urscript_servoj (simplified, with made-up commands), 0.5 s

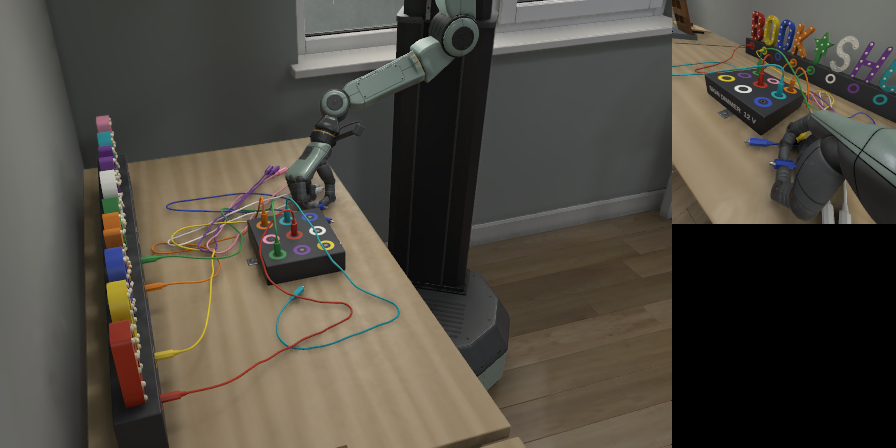R joints 57 -11 82 40 -45 -35, 379 -223 -4, 22 27 -94, 78 -62 0, 0, tips 23 40 127, 31 65 128, 8 52 85, -14 48 76. Torso joints 827. Base. Camera 1710 186 840, -82 -22 -53, -26 97 -1
servoj([1.0007, -0.2004, 1.4259, 0.7001, -0.7841, -0.6069])
rq_move(255)
set_thumb([0.023, 0.040, 0.127])
set_index([0.031, 0.065, 0.128])
set_middle([0.008, 0.052, 0.085])
set_ring([-0.014, 0.048, 0.076])
set_torso([0.827])
set_base([0.000, 0.000, 0.0000])

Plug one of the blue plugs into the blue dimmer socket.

servoj([1.0001, -0.2122, 1.4655, 0.6831, -0.8045, -0.5824])
set_thumb([0.026, 0.057, 0.120])
set_index([0.027, 0.053, 0.122])
set_middle([0.008, 0.052, 0.077])
set_ring([-0.014, 0.050, 0.070])
set_base([0.000, 0.000, -0.0004])
